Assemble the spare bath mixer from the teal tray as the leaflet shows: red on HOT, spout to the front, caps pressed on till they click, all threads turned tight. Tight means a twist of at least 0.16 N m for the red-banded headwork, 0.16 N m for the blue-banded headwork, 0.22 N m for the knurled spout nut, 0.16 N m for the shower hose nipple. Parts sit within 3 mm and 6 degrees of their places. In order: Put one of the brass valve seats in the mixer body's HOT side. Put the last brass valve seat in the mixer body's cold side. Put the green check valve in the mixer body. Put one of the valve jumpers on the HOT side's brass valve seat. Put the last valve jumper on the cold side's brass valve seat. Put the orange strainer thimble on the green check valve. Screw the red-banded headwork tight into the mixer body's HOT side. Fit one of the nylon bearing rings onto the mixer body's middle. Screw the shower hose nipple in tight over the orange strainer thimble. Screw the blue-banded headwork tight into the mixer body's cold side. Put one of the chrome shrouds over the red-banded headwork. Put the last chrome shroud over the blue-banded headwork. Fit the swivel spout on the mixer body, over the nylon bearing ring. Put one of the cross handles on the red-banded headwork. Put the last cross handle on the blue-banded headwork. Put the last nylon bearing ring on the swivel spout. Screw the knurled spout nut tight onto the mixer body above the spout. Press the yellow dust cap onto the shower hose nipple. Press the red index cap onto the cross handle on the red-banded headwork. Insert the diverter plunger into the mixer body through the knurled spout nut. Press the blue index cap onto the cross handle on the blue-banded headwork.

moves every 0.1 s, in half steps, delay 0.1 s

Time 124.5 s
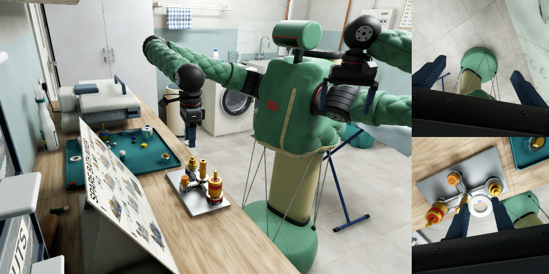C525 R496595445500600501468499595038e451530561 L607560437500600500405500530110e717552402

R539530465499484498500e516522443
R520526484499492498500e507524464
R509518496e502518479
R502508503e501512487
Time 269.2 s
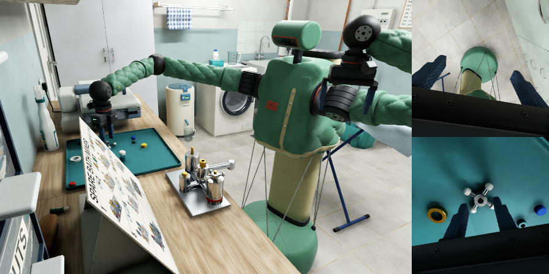C525 R399624513500600500533500594042e437558633 L606560438500600500405500530110e717553402

R501528502
R501520502
R501508502
hold
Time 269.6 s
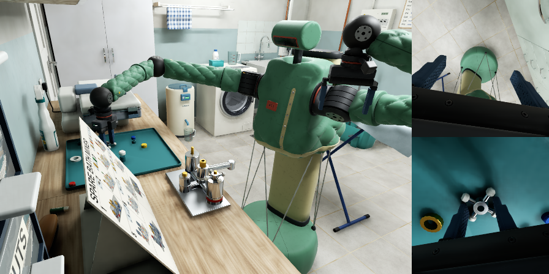C525 R398630513500600500533500594042e437560633 L606560438500600500405500530110e717553402

hold
R501498502500500500460
R501498502500500500460
R501498502500500500460
hold
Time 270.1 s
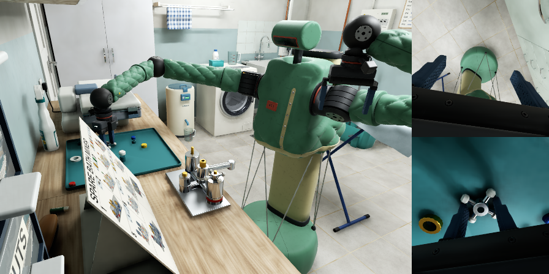C525 R398630513500600500533500594033e437560633 L606560438500600500405500530110e717553402

R501496502500500500490
R501496502500500500490
R501496502500500500490
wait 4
R501484502
R504470499
